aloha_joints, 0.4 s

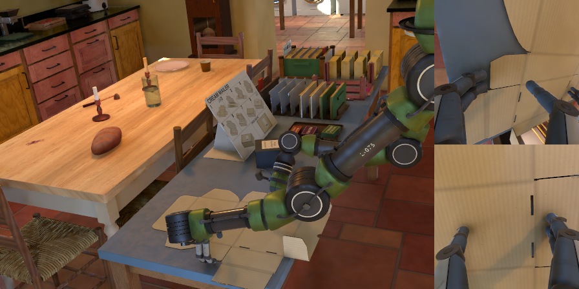R joints -10 8 90 37 -82 96, 547 -79 18, 17 -1 -99, 0 -100 1, 126, tips 0 -75 146, 12 74 147, -12 74 147. L joints 12 37 41 63 -95 74, 650 180 36, -1 -42 -91, 0 -91 42, 66, tips 0 42 145, 12 -41 146, -12 -41 147. Torso joints 625. Base. Camera 49 1240 915, 42 -81 -41, -90 -42 -11
[0.201, 0.641, 0.721, 1.095, -1.663, 1.298, 0.52, 0.000, 0.042, 0.145, 0.012, -0.041, 0.146, -0.012, -0.041, 0.147, -0.172, 0.136, 1.572, 0.651, -1.437, 1.680, 1.00, 0.000, -0.075, 0.146, 0.012, 0.074, 0.147, -0.012, 0.074, 0.147, 0.625, 0.000, 0.000, 0.000]

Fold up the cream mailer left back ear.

[0.172, 0.634, 0.716, 1.104, -1.628, 1.296, 0.53, 0.000, 0.042, 0.145, 0.012, -0.041, 0.146, -0.012, -0.041, 0.147, -0.164, 0.131, 1.556, 0.676, -1.422, 1.663, 0.92, 0.000, -0.071, 0.147, 0.012, 0.074, 0.147, -0.012, 0.049, 0.152, 0.624, 0.000, 0.000, 0.000]
